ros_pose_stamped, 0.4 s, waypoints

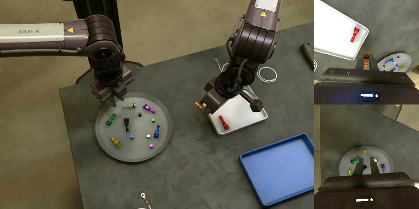R 387 -34 61, 0 3 -100, -41 91 3, 20. L 510 206 64, -4 -24 -97, 43 -88 20, 15. Base. Camera 837 -70 824, -45 17 -88, 32 95 1
right_pose: {position: {x: 0.3871, y: -0.0342, z: 0.0608}, orientation: {x: -0.208, y: 0.978, z: 0.014, w: 0.003}}
right_gripper: {position: 0.0199}
left_pose: {position: {x: 0.5102, y: 0.2060, z: 0.0642}, orientation: {x: 0.968, y: 0.219, z: -0.047, w: 0.114}}
left_gripper: {position: 0.0146}
base: {forward: 0.0000, left: 0.0000, turn_left: 0.000}

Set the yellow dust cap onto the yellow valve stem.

right_pose: {position: {x: 0.3773, y: -0.0426, z: 0.0519}, orientation: {x: -0.217, y: 0.976, z: -0.001, w: 0.000}}
left_pose: {position: {x: 0.5507, y: 0.2796, z: 0.0522}, orientation: {x: 0.999, y: 0.024, z: -0.025, w: 0.005}}
left_gripper: {position: 0.0000}
base: {forward: 0.0001, left: -0.0001, turn_left: 0.000}
